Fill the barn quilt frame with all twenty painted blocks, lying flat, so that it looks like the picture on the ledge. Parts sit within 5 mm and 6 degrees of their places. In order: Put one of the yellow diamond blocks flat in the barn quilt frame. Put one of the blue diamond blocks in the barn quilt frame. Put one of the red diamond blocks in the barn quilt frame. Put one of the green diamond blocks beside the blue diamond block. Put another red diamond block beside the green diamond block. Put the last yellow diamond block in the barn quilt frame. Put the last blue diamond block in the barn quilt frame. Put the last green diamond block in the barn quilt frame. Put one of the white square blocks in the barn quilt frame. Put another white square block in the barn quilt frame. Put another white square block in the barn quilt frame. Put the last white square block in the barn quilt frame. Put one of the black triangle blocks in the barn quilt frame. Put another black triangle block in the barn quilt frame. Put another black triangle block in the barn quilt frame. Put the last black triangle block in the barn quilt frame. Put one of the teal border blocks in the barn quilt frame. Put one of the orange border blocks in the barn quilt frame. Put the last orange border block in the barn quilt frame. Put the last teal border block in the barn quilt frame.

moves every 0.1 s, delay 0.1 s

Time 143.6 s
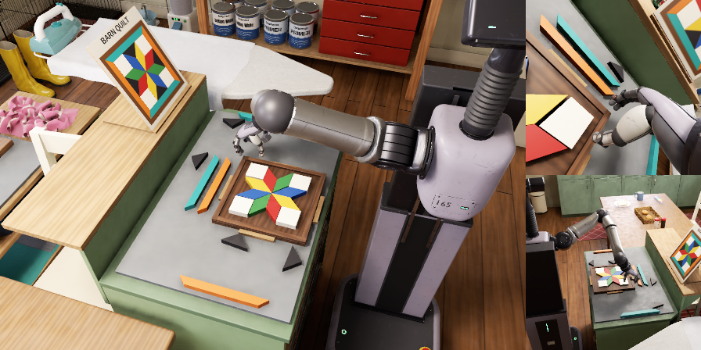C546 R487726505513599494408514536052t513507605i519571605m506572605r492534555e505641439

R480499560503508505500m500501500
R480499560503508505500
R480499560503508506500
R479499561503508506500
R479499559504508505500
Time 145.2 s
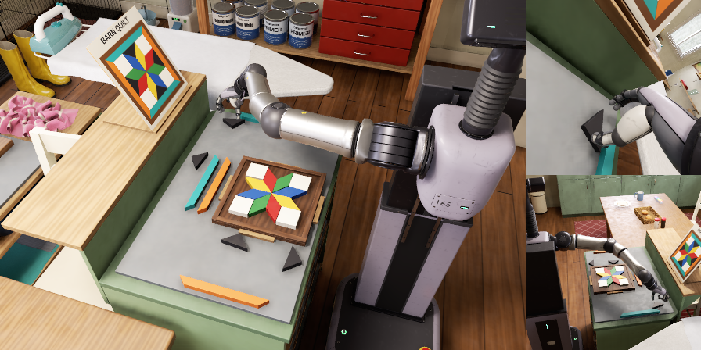C546 R470729552500600500417500555054t513506605i520573605m505573605r492534556e508672470

hold
R501498498
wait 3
R501504498
R501509498
R501514498
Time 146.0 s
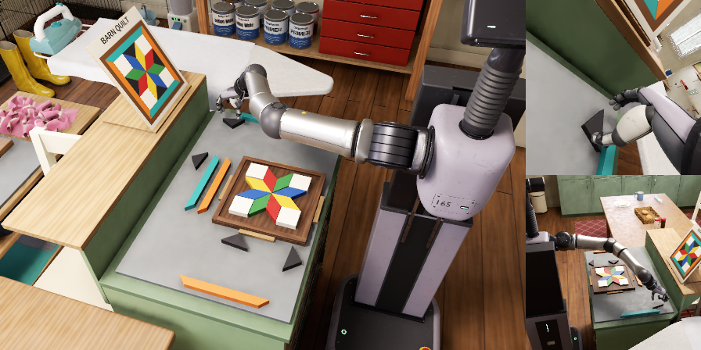C546 R470730551500600500417500555054t513506605i520573605m505573605r492534556e508672470

R501516498
R501515499
R501512499
R500508499
R501505498
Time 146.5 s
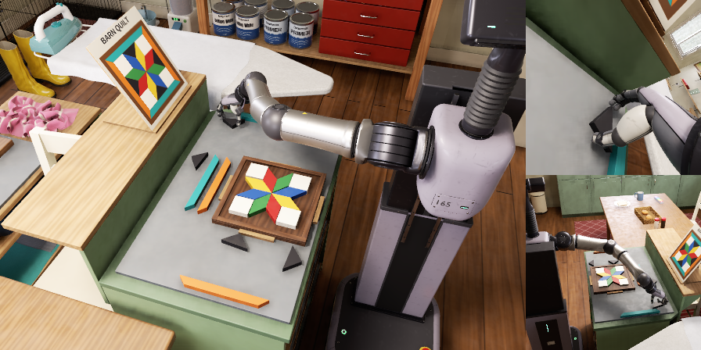C546 R470737551500600500417500555054t513506605i520573605m505573605r492534556e509674471

hold
hold
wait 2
Rt500503500i500496500m500496500
Rt500511500i500489500m500489500
Rt500501500i500499500m500499500
